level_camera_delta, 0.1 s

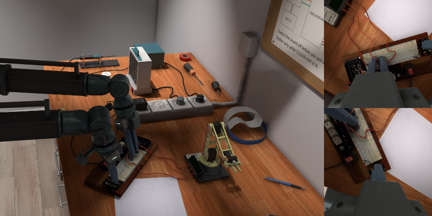R -75 824 866, 18 98 13, 60 0 -80, 0. L -23 819 996, 25 96 -15, -56 1 -83, 10. Camera 1619, 5 54 84, 100 -9 0

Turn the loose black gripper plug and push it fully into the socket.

R501500500500500500502 L500501500500500500490
